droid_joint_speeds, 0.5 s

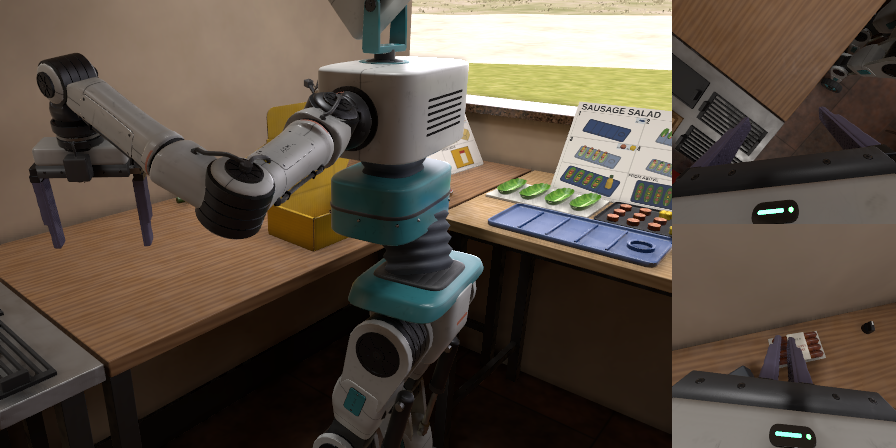R joints 93 59 -104 71 -119 53 58, 663 -552 117, 56 -35 -75, -53 -85 1, 12. L joints 118 107 -92 106 -83 109 -51, 286 535 202, 11 -14 -98, -79 -61 0, 128. Torso joints 386. Base. Camera -488 1051 550, 50 -79 -36, -84 -54 0

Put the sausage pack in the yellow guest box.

[0.00, -0.11, -0.08, -0.19, 0.04, -0.10, 0.00, 0.90, 0.00, 0.00, 0.00, 0.00, 0.00, 0.00, 0.00, 0.00, -0.001, 0.000, 0.000, 0.000]
